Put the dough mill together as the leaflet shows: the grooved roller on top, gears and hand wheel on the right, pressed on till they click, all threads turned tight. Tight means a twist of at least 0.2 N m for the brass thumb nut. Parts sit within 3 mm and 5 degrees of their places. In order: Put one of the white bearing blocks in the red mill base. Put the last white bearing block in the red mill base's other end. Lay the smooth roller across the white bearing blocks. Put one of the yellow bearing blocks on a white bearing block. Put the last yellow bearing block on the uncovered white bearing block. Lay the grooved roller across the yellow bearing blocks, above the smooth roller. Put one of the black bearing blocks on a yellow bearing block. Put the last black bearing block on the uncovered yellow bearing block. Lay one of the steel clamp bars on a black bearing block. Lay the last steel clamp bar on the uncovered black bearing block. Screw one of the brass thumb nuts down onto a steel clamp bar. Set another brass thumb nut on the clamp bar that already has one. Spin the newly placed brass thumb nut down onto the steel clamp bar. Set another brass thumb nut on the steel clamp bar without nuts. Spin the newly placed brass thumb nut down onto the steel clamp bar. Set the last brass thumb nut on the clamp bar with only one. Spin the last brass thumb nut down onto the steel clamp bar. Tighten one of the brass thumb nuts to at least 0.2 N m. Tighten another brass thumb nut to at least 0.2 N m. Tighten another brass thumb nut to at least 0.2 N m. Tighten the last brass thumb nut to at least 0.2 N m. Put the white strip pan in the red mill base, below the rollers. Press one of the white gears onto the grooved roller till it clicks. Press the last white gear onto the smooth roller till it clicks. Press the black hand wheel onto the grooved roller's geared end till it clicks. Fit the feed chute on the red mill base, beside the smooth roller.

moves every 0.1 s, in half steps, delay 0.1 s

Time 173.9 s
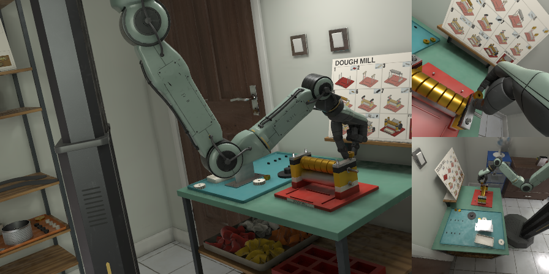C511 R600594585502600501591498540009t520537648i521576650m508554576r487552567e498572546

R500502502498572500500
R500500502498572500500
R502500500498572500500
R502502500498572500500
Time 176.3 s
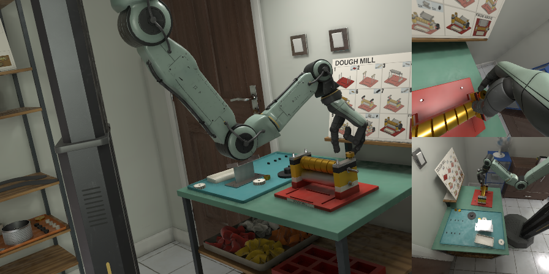C511 R599592587475597507593526474019t519531649i521584650m508553581r487550572e512565555

R465502472500494500500
R453500491500494500500i500495499
R449500510500492500500i500493499
R466500536500492500500
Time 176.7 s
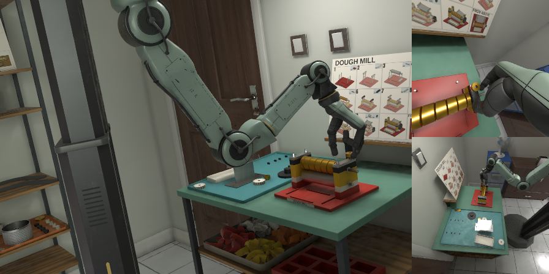C511 R593592582475597506594525478020t519530649i519586650m508553582r487550574e507568552

R492502557500492502500i500493499
R525502547500492502500i500498500
R548502517500492500500
R548500487500492500500i499502500m500500503r500499502
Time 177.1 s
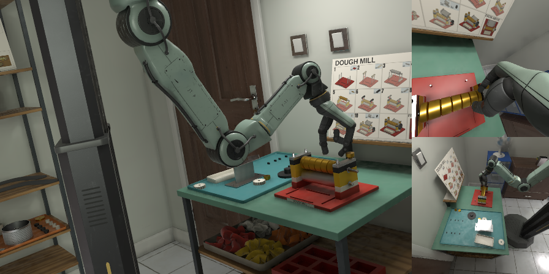C511 R592592591474597504595526484016t519530649i521578650m508553582r487550574e509566556

R534498470500492500500i499505500r500499503
R515498459500494498500i499506501
R498498449500496498500i498506501m500500502
R474500459500494500500
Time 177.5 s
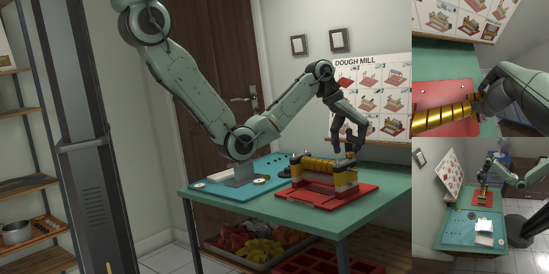C511 R598592586475597502596526490019t519530649i520585650m508553585r487549576e511566553

R459502473500494500500
R454500501500494500500i500497500
R455500525500492500500i500496499
R479502544500492502500i500496499
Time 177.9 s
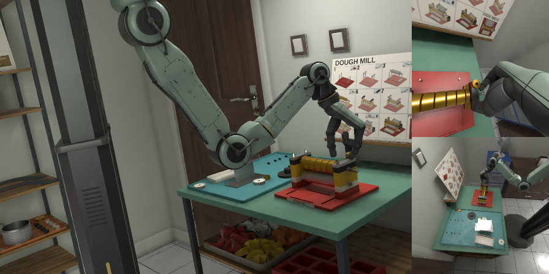C511 R590592582475597502597525494019t519530649i519585650m508552586r487549576e504570551

R508502553500492502500i500497499
R534502536500492500500
R549502508500492500500
R544498481500492500500i499503501m500500501r500500501
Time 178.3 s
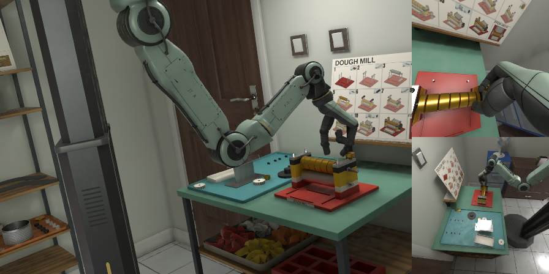C511 R593593590474597499597526500016t519530649i520579649m508552586r487549576e509567554

R530498463500494500500i499503501
R511498455500494498500i499504501
R489500454500494500500
R470502464500494500500
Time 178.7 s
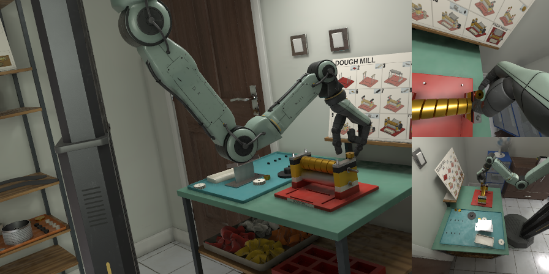C511 R598592584474597498596526506020t519530649i520586651m508552587r487549577e510566551

R456502481500494500500i500495500
R453500509500492500500i500495499
R462500536500492500500i500494499
R490500551500492502500
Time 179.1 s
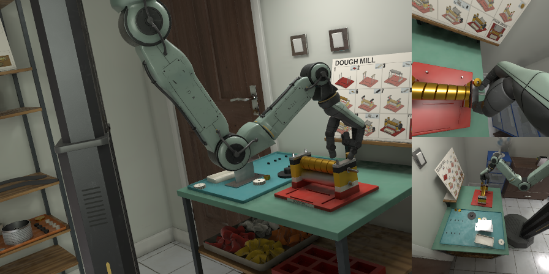C511 R590592581475597497596525510018t519530649i520582650m508552587r487549577e504570550

R523502551500492502500
R544502525500492502500i499502500
R547502495500492500500i499502500
R537498474500492498500i499503500
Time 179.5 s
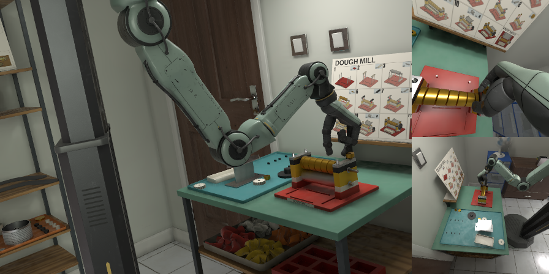C511 R594593589474596495595526516016t519530649i520578649m508552587r487549577e510566553

R523496460500494498500i499505501
R503498454500494500500
R483502456500494500500
R463502470500494500500i500496500
